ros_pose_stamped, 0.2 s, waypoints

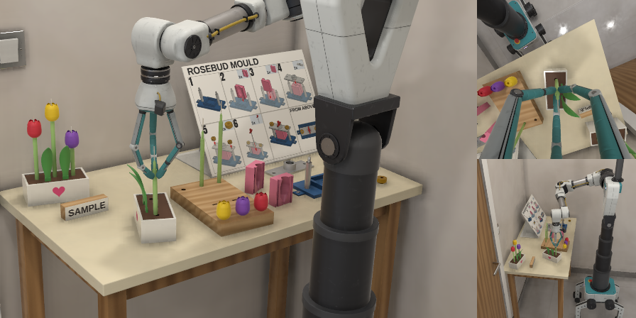R 423 127 150, 0 0 -100, 87 50 0, 4, tips 0 -7 199, 8 5 199, -8 5 199. Camera -847 1065 785, 69 -64 -36, -67 -74 4
pose: {position: {x: 0.4232, y: 0.1272, z: 0.1497}, orientation: {x: 0.499, y: 0.866, z: -0.001, w: 0.002}}
gripper: {position: 0.0045}
thumb: {thumb_x: 0.0000, thumb_y: -0.0071, thumb_z: 0.1987}
index: {index_x: 0.0082, index_y: 0.0050, index_z: 0.1987}
middle: {middle_x: -0.0080, middle_y: 0.0046, middle_z: 0.1988}

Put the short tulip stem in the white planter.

pose: {position: {x: 0.4232, y: 0.1272, z: 0.1451}, orientation: {x: 0.499, y: 0.867, z: -0.001, w: 0.002}}
gripper: {position: 0.0019}
thumb: {thumb_x: 0.0000, thumb_y: 0.0033, thumb_z: 0.1944}
index: {index_x: -0.0088, index_y: -0.0030, index_z: 0.1917}
middle: {middle_x: 0.0090, middle_y: -0.0035, middle_z: 0.1917}
